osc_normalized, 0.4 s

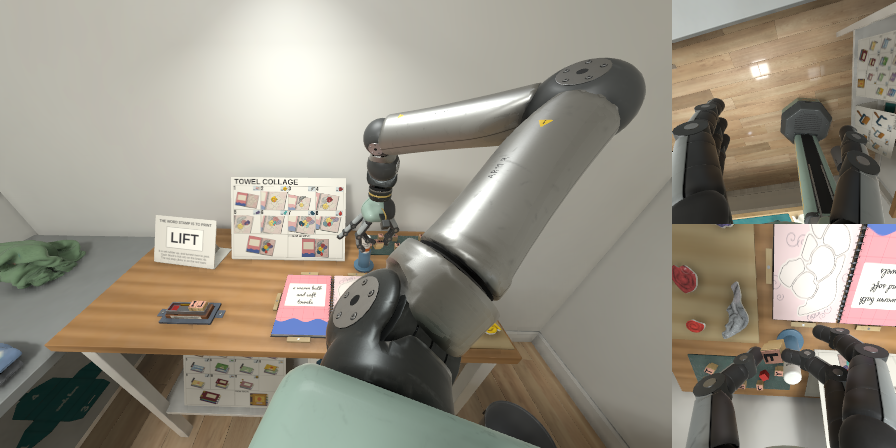R 143 -623 162, -1 -1 -100, 91 42 -1, 20, tips 0 -33 145, 23 41 147, 0 4 139, -23 102 130. L 552 277 264, 0 0 -100, 0 -100 0, 126, tips 0 76 145, 23 -74 147, 0 -74 147, -23 -74 147. Base. Head -71 33. Camera 81 -85 567, 27 -79 -54, -95 -32 0

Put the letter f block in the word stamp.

[0.580, 0.263, -0.194, 0.000, -0.005, 0.373, 0.92, 0.000, 0.000, 0.000, 0.000, 0.000, 0.000, 0.000, 0.000, 0.000, 0.000, 0.000, 0.000, 0.002, 0.000, -0.001, 0.000, 0.000, 0.000, -1.00, 0.000, 0.000, 0.000, 0.000, 0.000, 0.000, 0.000, 0.000, 0.000, 0.000, 0.000, 0.000, 0.000, 0.000, 0.000, 0.000, 0.000]
